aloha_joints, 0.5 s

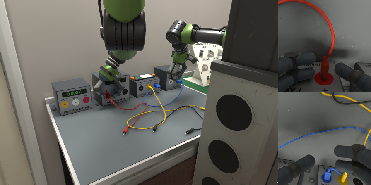R joints -17 -20 112 -40 -87 -88, 364 -208 113, 9 3 -100, -30 95 0, 26, tips 0 -22 130, 12 21 131, -12 21 130. L joints -27 8 73 -39 -100 -64, 458 110 49, 0 6 -100, 2 100 6, 26, tips 0 22 129, 12 -21 131, -12 -21 131. Torso joints 825. Base. Camera -267 402 392, 78 -49 -38, -53 -85 1
[-0.477, 0.141, 1.266, -0.674, -1.751, -1.113, 0.21, 0.000, 0.022, 0.129, 0.012, -0.021, 0.131, -0.012, -0.021, 0.131, -0.302, -0.343, 1.949, -0.701, -1.523, -1.538, 0.21, 0.000, -0.022, 0.130, 0.012, 0.021, 0.131, -0.012, 0.021, 0.130, 0.825, 0.000, 0.000, 0.000]

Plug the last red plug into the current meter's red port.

[-0.456, 0.037, 1.464, -0.511, -1.966, -0.825, 0.21, 0.000, 0.022, 0.129, 0.012, -0.021, 0.131, -0.012, -0.020, 0.131, -0.302, -0.343, 1.949, -0.701, -1.523, -1.538, 0.21, 0.000, -0.022, 0.130, 0.012, 0.021, 0.131, -0.012, 0.021, 0.130, 0.825, 0.000, 0.000, 0.000]
